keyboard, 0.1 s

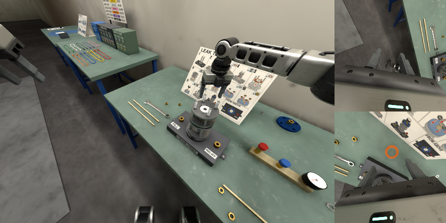R 212 336 437, 0 100 0, 100 0 0, 82. L -392 159 283, -5 96 27, 98 0 20, 49. Base. Head 0 46. Camera 1281, 0 72 70, 100 0 0

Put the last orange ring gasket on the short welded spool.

R> d2 f14
